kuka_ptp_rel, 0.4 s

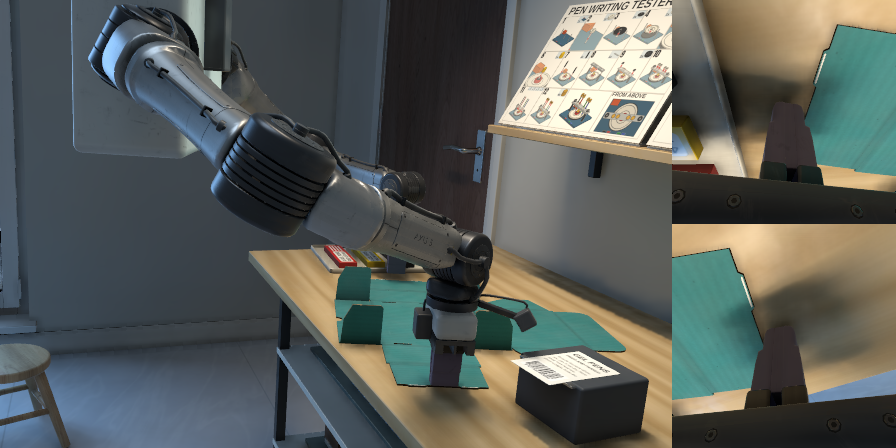R joints 62 52 -90 96 70 -70 44, 491 -310 27, 0 1 -100, 5 -100 -1, 0. L joints 40 45 -62 104 56 -87 54, 459 247 26, 0 0 -100, 6 -100 0, 0. Torso joints 362. Base. Camera 336 -1218 422, -1 98 -21, 100 2 6

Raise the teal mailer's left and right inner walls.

R: PTP_REL {A1 -0.03, A2 -0.03, A3 0.00, A4 0.14, A5 -0.08, A6 -0.04, A7 0.18}
R: GRIP(0.2)
L: GRIP(0.2)
